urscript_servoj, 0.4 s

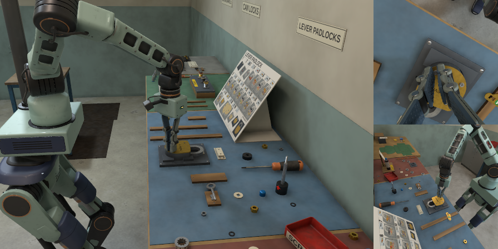R joints 69 49 73 121 -58 58 -8, 429 -90 61, 1 0 -100, -69 72 0, 8. Torso joints 363. Base. Camera 362 -1042 590, 11 90 -43, 99 -12 1
servoj([1.1999, 0.8466, 1.2737, 2.1041, -1.0059, 1.0132, -0.1363])
rq_move(240)
set_torso([0.363])
set_base([0.000, 0.000, 0.0000])

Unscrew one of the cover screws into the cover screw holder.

servoj([1.2437, 0.9801, 1.3840, 2.1050, -1.1166, 1.1360, -0.8963])
rq_move(245)
